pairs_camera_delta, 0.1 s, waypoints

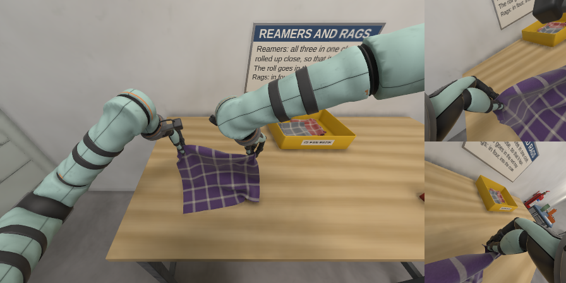R 118 42 476, -2 75 66, 85 -33 40, 0, tips 13 39 105, 18 43 106, 4 38 105. L -93 28 474, 31 80 52, 0 54 -84, 0, tips 14 -38 105, 19 -45 106, 3 -38 106. Base. Head 0 30. Camera 490, 0 -77 -64

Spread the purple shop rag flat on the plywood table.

R: position x=-4 y=+1 z=+34 rotation rx=+1.6 ry=-2.9 rz=-1.2 grip=+1 thumb thumb_x=+4 thumb_y=+27 thumb_z=-15 index index_x=-3 index_y=-21 index_z=-10 middle middle_x=+1 middle_y=-9 middle_z=-6 | L: position x=-5 y=+3 z=+38 rotation rx=+1.7 ry=+0.2 rz=-0.5 grip=+1 thumb thumb_x=+3 thumb_y=-28 thumb_z=-15 index index_x=-3 index_y=+21 index_z=-11 middle middle_x=+1 middle_y=+10 middle_z=-6 | base forward=+0 left=+0 turn_left=+0.0 | head pan=+0.0 tilt=-0.1
